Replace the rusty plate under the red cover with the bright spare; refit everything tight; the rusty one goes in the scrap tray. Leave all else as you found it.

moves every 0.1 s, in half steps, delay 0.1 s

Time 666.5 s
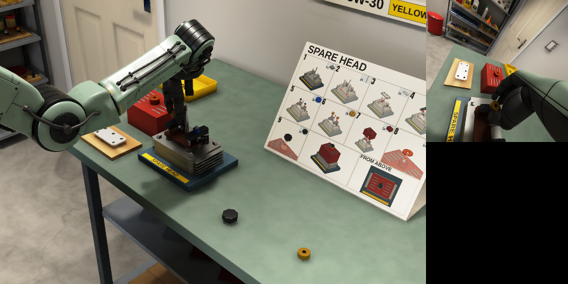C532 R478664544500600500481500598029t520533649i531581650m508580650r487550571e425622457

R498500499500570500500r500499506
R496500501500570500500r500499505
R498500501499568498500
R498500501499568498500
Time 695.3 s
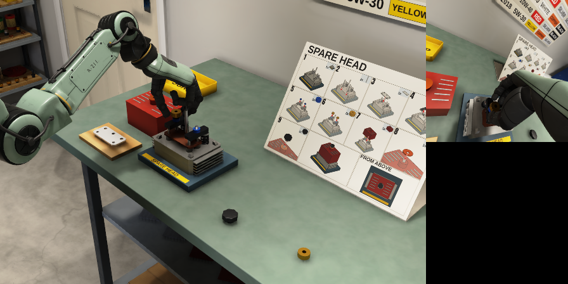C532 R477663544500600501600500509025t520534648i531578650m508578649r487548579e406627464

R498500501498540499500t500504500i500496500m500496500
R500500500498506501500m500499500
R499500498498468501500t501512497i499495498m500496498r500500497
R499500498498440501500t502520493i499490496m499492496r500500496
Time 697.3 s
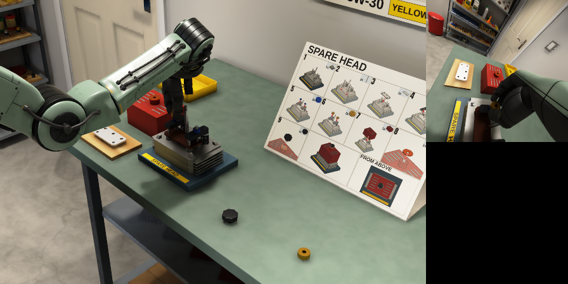C532 R478663544500600500483500598019t521537648i531576650m508576649r487550569e426621457

R499500498500568500500t499500500m500501500
R498500499500570500500t500498500i500502500m500503500
R498500501500570500500t500497499i499502499m500503499
R498500501499568498500i499502499
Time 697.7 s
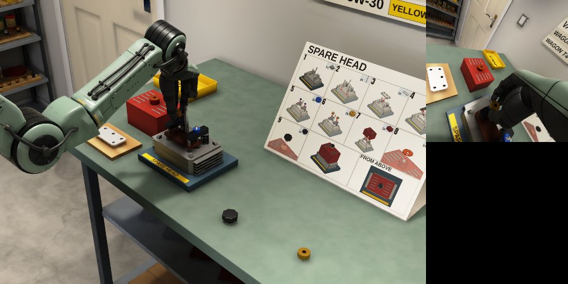C532 R477663544499600500536500593023t521535648i531578650m508578649r487550569e416630453

R498502501499568498500t500498500i500502500r500500501
R499500502499568498500r500499503
R497500503498568501500t500499501m500500501r500499506
R497500503498568501500t499499501m500501501r500499507
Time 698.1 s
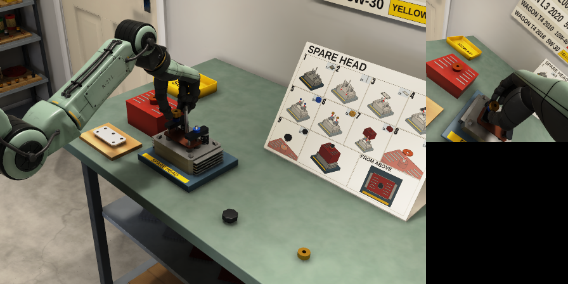C532 R477663544499600501578500563027t520533648i531580650m508579649r487549572e409632455

R499502502498568499500r500499507
R499500502498568499500t499500500i500499500m500500501r500500506
R499500502498572501500t500504500i500495500m500496500
R499500502498572501500t500505500
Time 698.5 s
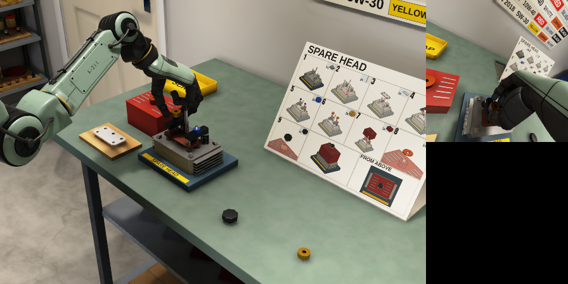C532 R477663544499600501599500513026t520533649i531578650m508579650r487549580e407628463

R499500502498548499500i500496500m500495500
Rt500503499m500499499r500500499
R499502498498478501500t501512496i499496498m500496498r500500497
R499500498498444501500t502520493i499492497m499492496r500500496
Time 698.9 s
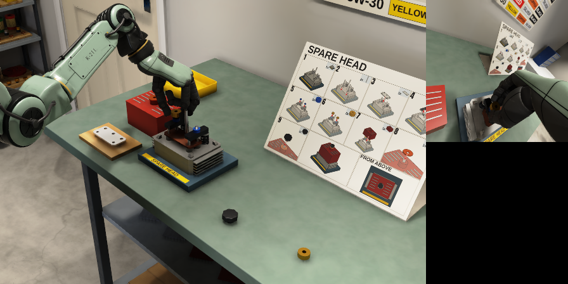C532 R477663545500600500600500500019t519537648i531574650m508576649r487549579e407625467

R501500498500428500500t502520494i498491497m499491497
R501500498500428500500t501521493i498490497m499490496r500500497
R501498498500430500500i498489497r500500497
R503500497501430502500t500521493r500500497
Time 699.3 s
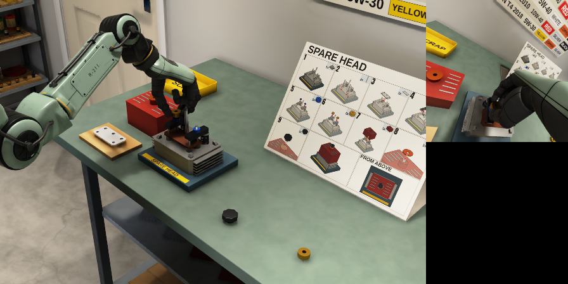C532 R477663544501600499586500551016t521539648i530574649m507574648r487549575e407631457

R503500497501430502500r500500497
R503498497502430501500m500491497r500501497
R504500499502430501500
R504500499500430500500i499488496r500501497
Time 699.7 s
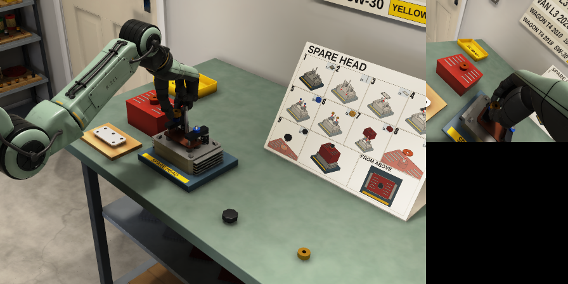C532 R477663544500600500548500588016t521539648i530574650m507574649r487550571e413631453

R504500499500430500500
R504500499501428502500t499521493r500501497
R504500499501426502500
R504498499501428502500
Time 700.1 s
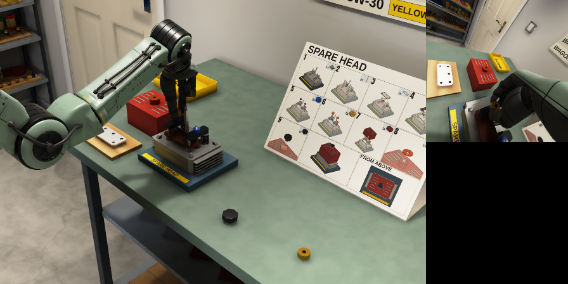C532 R477663544501600500496500600015t520539648i531574649m507574649r487551568e423624456

R504496499501450502500
R504492499
hold
R502492499
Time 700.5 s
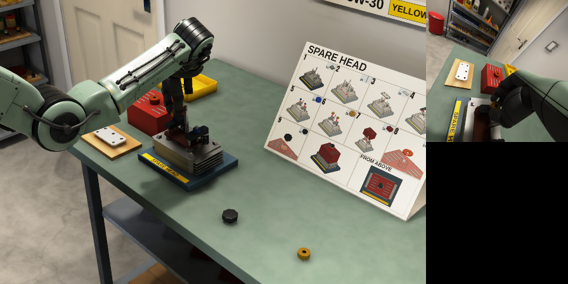C532 R477663544500600500474500597016t520539648i531574649m507574649r487551568e428619458

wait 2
R502496499500498500500t499513496i498493498m500494498
R502500499t500502500i500499500m500499500
Rt500499500i500501500m500501500
R502500499500504500500
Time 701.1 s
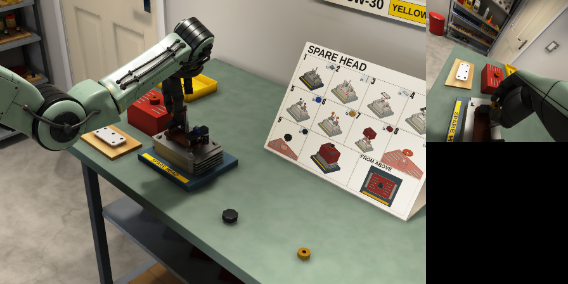C532 R477663544500600500474500596018t520538648i531575650m508575650r487551568e428619458

R502502499500530500500t500500499i500501500m500501500
R500500500500560500500t500499500m500501500
R498500499500570500500t500497500i500503500m500504500
R496500499500570500500t500496500i500503499m500503500
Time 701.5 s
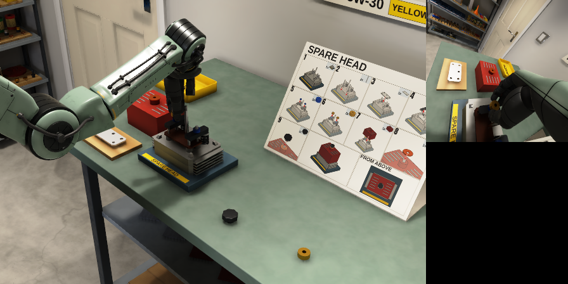C532 R478663544500600500497500600020t520537648i532577650m508576650r487551568e423624456

R498500501500568500500t500497500
R499502502499568498500r500499503
R499502502499568498500t500499500i499501500m500501500r500499506
R496500501499568498500r500499508
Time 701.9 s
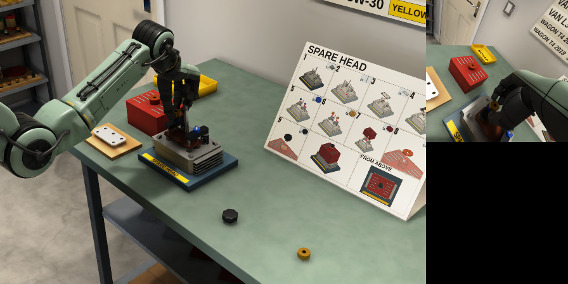C532 R477663544499600500554500584027t520533648i532580649m508579650r487550569e412631453

R496500501499568498500i499500501r500499507
R499500502498568501500t500499501i500500501r500499506
R499500502498568501500
R499500502498570499500t500500501i500499500m501499500r500499503
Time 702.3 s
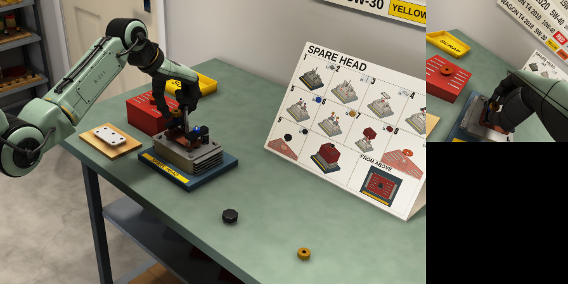C532 R477662544499600501589500545029t520532648i531580650m508580650r487549578e407631459

R499502502498572499500t500504500i500495500m501496500
R499500502498570499500t500506500i500494500
R499500502498546501500m500495500
R498500501498514501500t500506498i499498499m500498499r500500499
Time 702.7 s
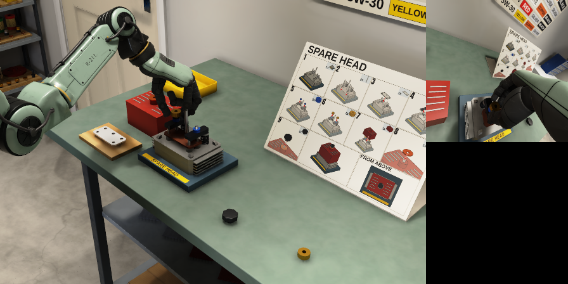C532 R477663545500600501600500495021t520536649i531576650m509577650r487548580e407625468

R499500498498474501500t501514496i499495498m499495498r500500497
R499500498498440501500t502519494i498492497m499492497r500500496
R501500498498428501500t502520493i499491497m499491496r500500496
R501500498500428500500t501521493i499490497m500491496r500500496
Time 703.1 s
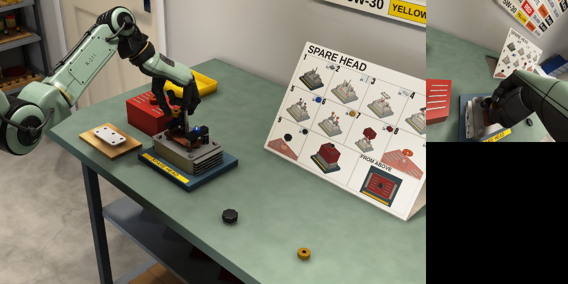C532 R477663545500600500598500521017t521539648i530575650m508575649r487548577e407629461

R503498497502428499500r500500497
R503498497502430499500t500521493i498489497m500490496r500500497
R503498497501430502500t500521493r500501497
R504498499501430502500t500520494i498490497m500491497r500501497
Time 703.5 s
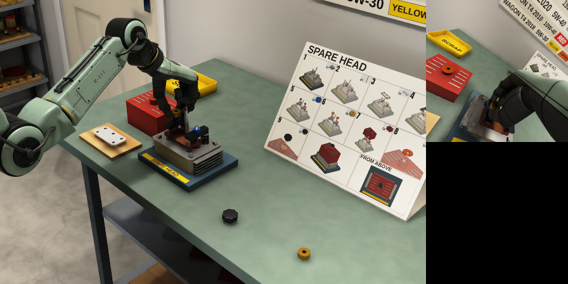C532 R477663544500600500573500568016t521539648i531574650m508575649r487548573e410632454

R504500499502430499500t500518494i498491497r500501497
R504498499502430499500t500522492i498490496m500490496r500501497
R504498499501430502500i498489496
R504500499501430502500t500523492r500501498
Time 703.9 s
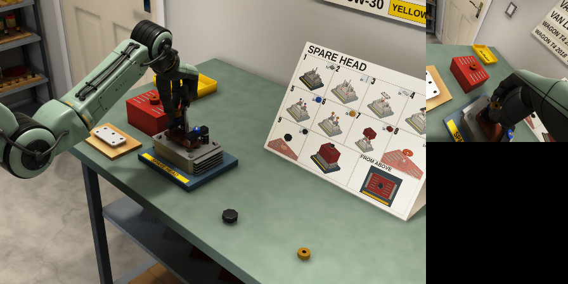C532 R477663544501600500528500596016t520539648i531574649m508575649r487550569e418628454

R504500499501428502500r500502499
R504498499501428502500
R504494501501452502500
R504492501
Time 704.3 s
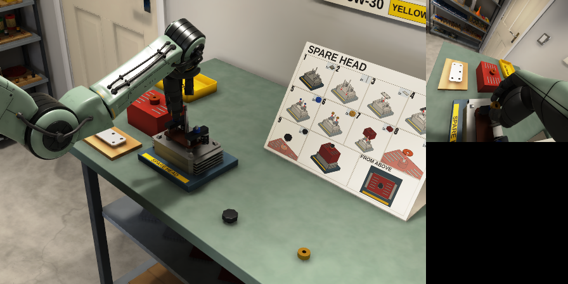C532 R477663544500600500477500597016t520539648i531574649m508575649r487552568e428620458

R502490499
hold
hold
R502496501t500512496i499494498m499494497
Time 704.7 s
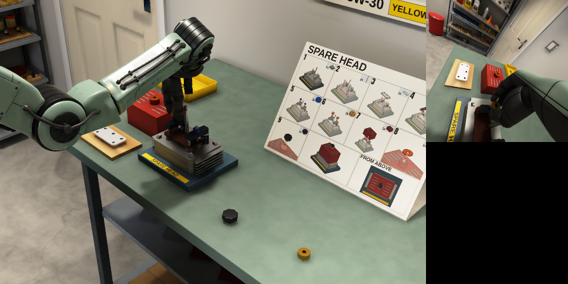C532 R477662544500600500474500597016t520539648i531574649m508575649r487552568e428619458

R502500501500498500500t500501500i500499500m500499500
Rt500499500i500501500m500501500
R502500499500504500500
R502500499500530500500t500500499i500501500m500501500
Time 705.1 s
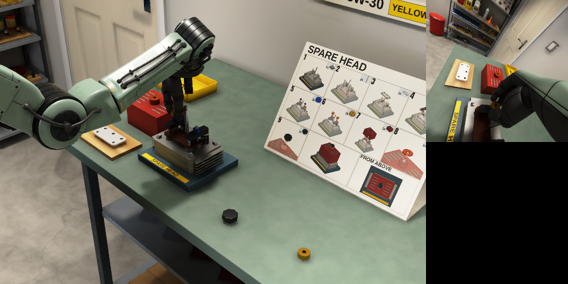C532 R478663544500600500475500597020t521537649i532576650m508576650r487552568e428619458

R500500500500558500500t499500500m500501500
R498500499499570498500t499497500i499503500m500504500
R496500499499570498500t500496500i499504499m500503500
R496500501500570500500t500497500
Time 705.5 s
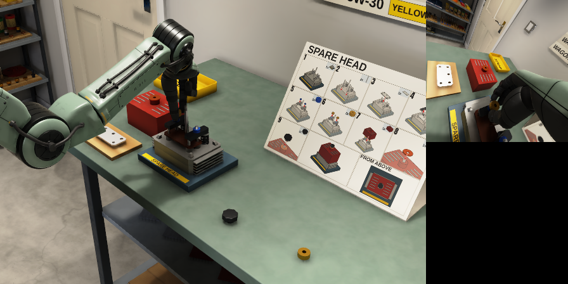C532 R478662544500600500517501599023t520536648i531578650m508579649r487552568e421626455

R498502501500570500500i500501500r500499502
R500502500499568498500t500499500r500498506
R498502501499568498500i500500501m500501500r500499506
R496502501498568499500r500499507
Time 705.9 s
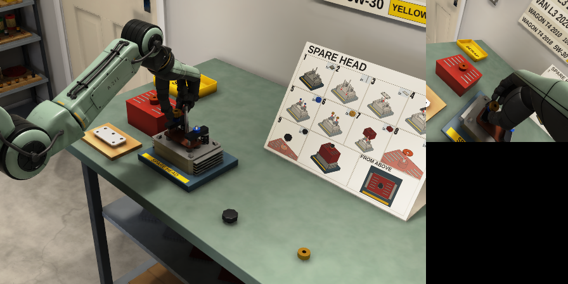C532 R477663544499600501570500571028t520533648i531580650m508580649r487550572e410632454

R497500503498568499500r500499506
R499500504498570499500r500498505
R501502502498572499500t500501500i500497500m500498500r500499503
R498502501498574501500t500504500i500495500m500496500
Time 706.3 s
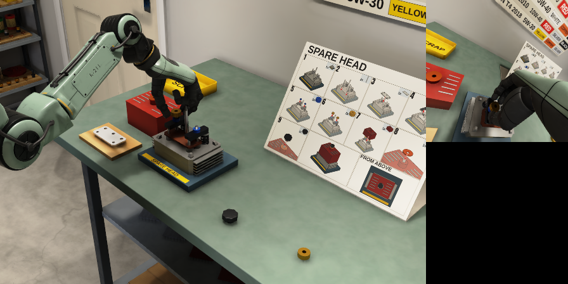C532 R477663544500600501597500525028t520533648i531580650m508580650r487548579e407629461

R499500502498570501500i500495500m500496500r500500501
R499498502498544499500i500496500m500496500
R498500501498510499500t500499500i500499500m500501500
R499502498498470501500t500506499i499497499m500498499r500500499
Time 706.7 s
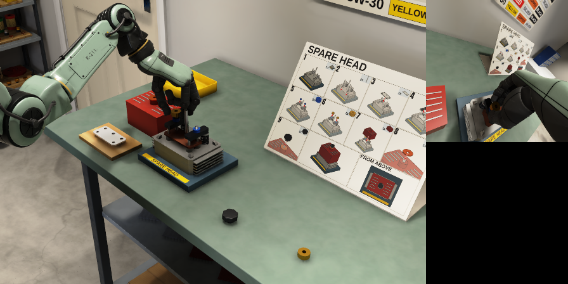C532 R477662545500600501600500492021t520535648i531575650m508576650r487548580e407624468

R501500498498438501500t501515495i499493497m499493497r500500497
R501500496498426501500t502524492i498488496m499489496r500500496
R499500496500426500500
R501500498502428499500i498488496m500491496r500500496
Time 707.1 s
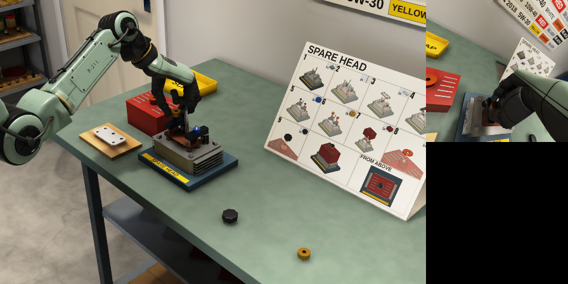C532 R477663545500600499591500542016t521539647i531574650m507574649r487548576e407631459

R503498497501428502500
R503498497501430502500r500500497
R503500497502430501500i498488496r500501497
R503500497502430499500
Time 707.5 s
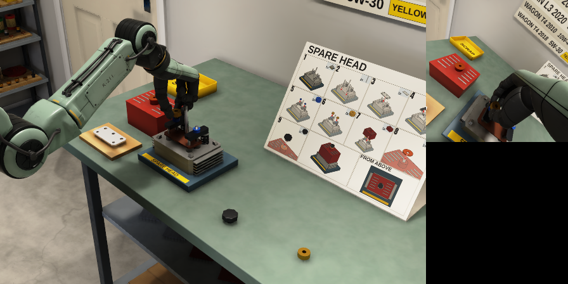C532 R477663544500600500556500583016t521539648i531573649m508574648r487549572e412631454

R503498497500430500500t500521493m500491497r500501497
R503498497501430502500
R504500499501428502500r500501497
R504500499501426502500
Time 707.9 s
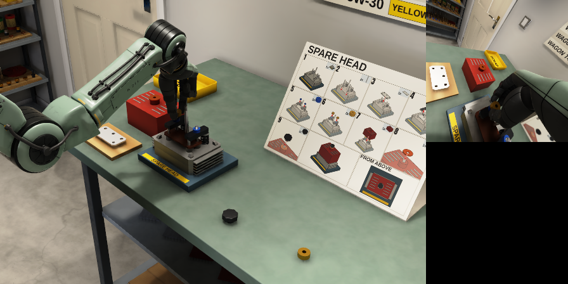C532 R477663544501600500506500600016t520539648i531573649m508575649r487550569e421626455

R504498499501432502500
R504494499501460502500m499490496r499502499
R504492499
R502494499500498500500
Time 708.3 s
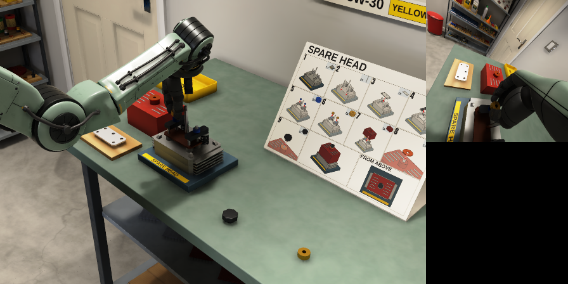C532 R477662544500600500474500597016t520539648i531573649m508575649r486552567e428619458

hold
Rt501517495i499490497m500492497
Rt501513496i499492497m500493497
R500496500i499492498
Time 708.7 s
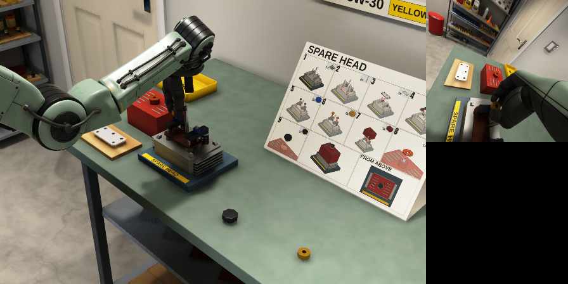C532 R478662544500600500474500597016t519538648i531573649m508575649r486552567e428619459

R500482500
R500466500
R500452500
R501444498
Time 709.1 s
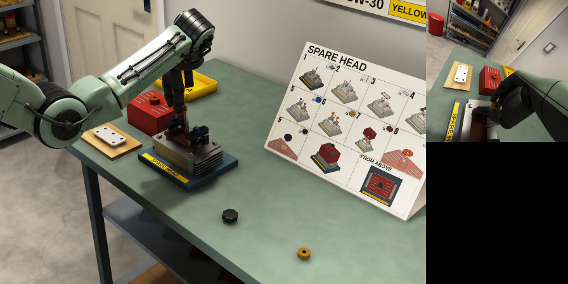C532 R478655544500600500474500597016t519538648i531573650m508575649r486552567e429618459

R513452486500506500500
R529464470500514500500
R549478450501520502500t502517495i498491497m500492497
R566488435501524502500t502514496i498492497m500493497
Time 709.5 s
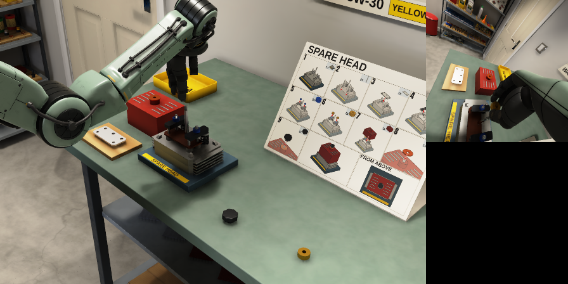C532 R484647538500600500483500599016t519538648i531573650m508575649r486552567e432618456

R572498427498526501500
R571504425498526501500
R571508425500526500500
R572508427499526498500i499493498
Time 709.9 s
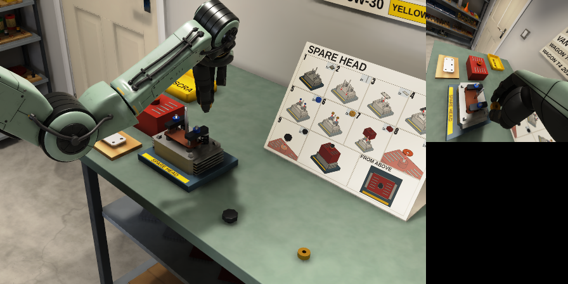C532 R498647523499600500501500600016t519538648i530573649m508574649r486552567e435619450

R572508427499526498500t502516495i499492497
R571510425500526500500
R571514425500528500500t502514496
R572516427498528499500t502516495
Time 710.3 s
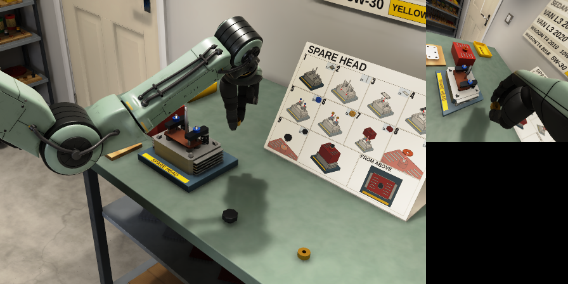C532 R516650505499600501524500597016t519538648i531573649m508574649r486552567e440620439

R570522428498526499500
R569528430499526498500t502518494i498491497m499492496
R565540433499526498500t502521493i498490497m499491496
R560552439499526498500t502522493i498489497m499490496
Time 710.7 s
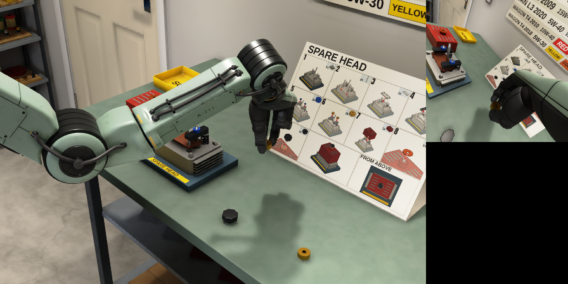C532 R532656489499600500543500590016t520538648i531573649m508574649r486552567e444619433

R552568445499526498500
R544580453499528498500t502521493
R535590466499528498500
R525592477499526498500
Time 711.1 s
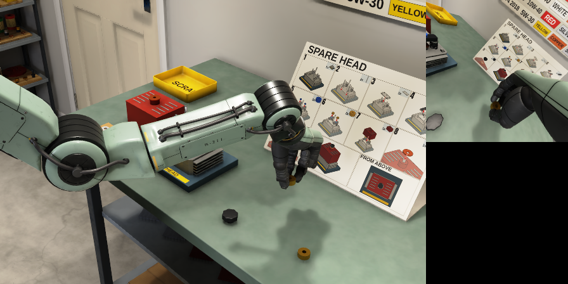C532 R542673478499600500561501579015t520539648i531573650m507574649r486552567e445619429

R513588486499522498500
R504578493499520498500
R499560498499514496500
R499542502499506496500
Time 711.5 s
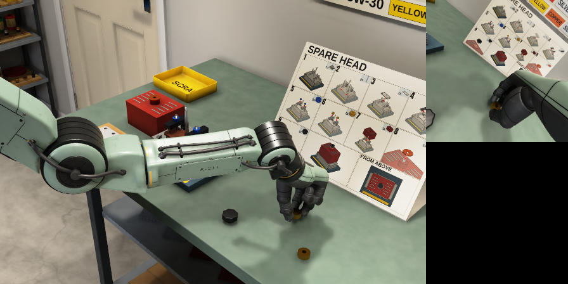C532 R544690476499600500572501569015t520539648i531573650m507574649r486552567e444620428

R499524504499502498500
R501512502t501515495i499491497m500493497
Rt500504499i500498499m500498499
Rt500499500i500501500m500501500
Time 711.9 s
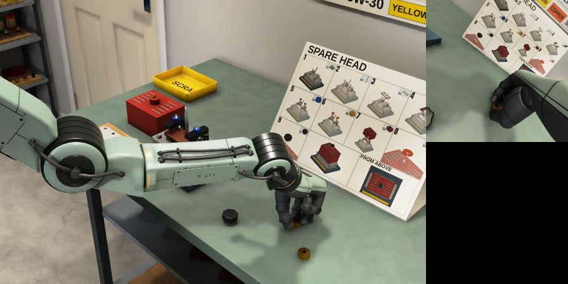C532 R544694476500600500573500569016t520539648i531573650m507574649r486552567e444620429

R498498501
Ri500501500m500501500
Rt500500499i500501500m500501500
Rt500497500i500503500m500503500
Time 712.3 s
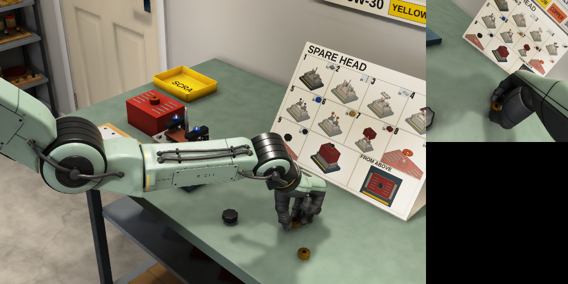C532 R544694476500600500573500569020t519537648i531575650m507577649r486552567e444620429

Rt500492500i499510500m500508500r500498504
Rt500492501i499509500r501497507
Rt500495501i500506500m501504501r501497508
Rr501498506
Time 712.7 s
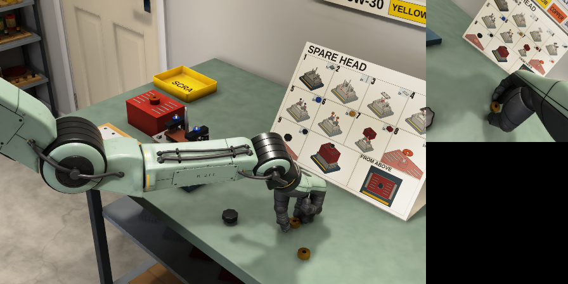C532 R544694476500600500573500569036t519529648i530584650m507584649r487549573e444620429

Rt500494502i500507502m500503501r500499505
Rt500482503i499521503m500514502r500495518
Rt500468501i497529501m498526502r498515551
Rt501465497i500532497m498533500r497550566
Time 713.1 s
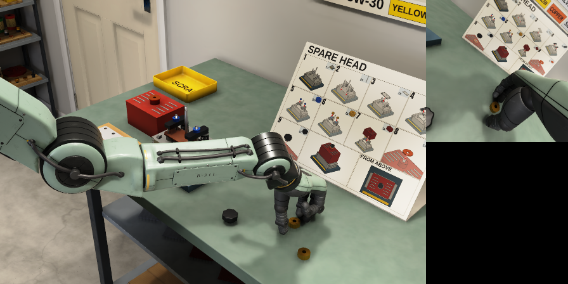C532 R544693476500600500573500569058t519518651i530597653m508592651r487545586e444620429

Ri497521496r497581549
Ri498512497m498519497r499557520
Rt500495499m499512498r500528501
Rr500512498
